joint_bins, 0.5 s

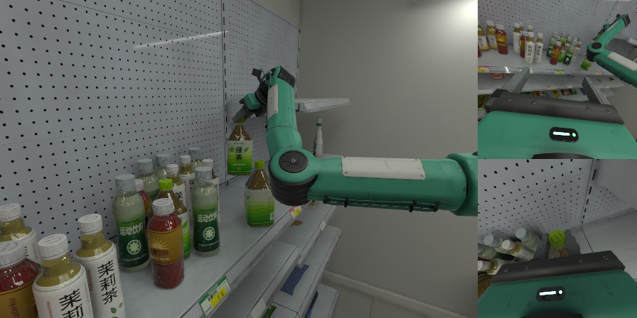R joints 87 23 56 89 136 87 -42, 451 -861 332, 47 -66 -58, -82 -58 0, 32. L joints 39 18 -14 132 -111 72 5, 503 35 269, 39 -91 -14, -91 -40 11, 110. Torso joints 870. Camera 667 63 415, -22 -95 -24, -97 23 -1

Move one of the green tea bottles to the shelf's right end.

94 120 165 142 148 101 122 1 128 128 128 128 128 128 128 255 128
